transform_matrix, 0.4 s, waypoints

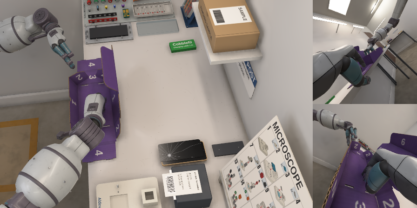R 805 13 17, 16 36 -92, 15 91 39, 0, tips 30 54 100, 25 63 154, 8 55 93. L 700 278 16, 45 -63 -63, -15 64 -75, 24, tips 22 -27 153, 22 -89 155, 9 -54 93. Base. Camera 893 -789 1132, 9 59 -81, 99 -15 0
right matrix: -0.975 0.153 0.162 0.805 0.203 0.910 0.362 0.013 -0.092 0.386 -0.918 0.017; gripper: 0.000; thumb: 0.030 0.054 0.100; index: 0.025 0.063 0.154; middle: 0.008 0.055 0.093
left matrix: -0.882 -0.150 0.446 0.700 -0.430 0.642 -0.634 0.278 -0.191 -0.752 -0.631 0.016; gripper: 0.024; thumb: 0.022 -0.027 0.153; index: 0.022 -0.089 0.155; middle: 0.009 -0.054 0.093
base: 0.000 0.000 0.000

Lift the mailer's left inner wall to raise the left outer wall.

right matrix: -0.976 0.153 0.154 0.804 0.199 0.914 0.352 0.013 -0.087 0.375 -0.923 0.006; thumb: 0.030 0.055 0.099; index: 0.025 0.064 0.154; middle: 0.008 0.054 0.094
left matrix: -0.883 -0.151 0.445 0.723 -0.430 0.642 -0.634 0.280 -0.190 -0.751 -0.632 0.019; thumb: 0.021 -0.027 0.153; index: 0.022 -0.088 0.155
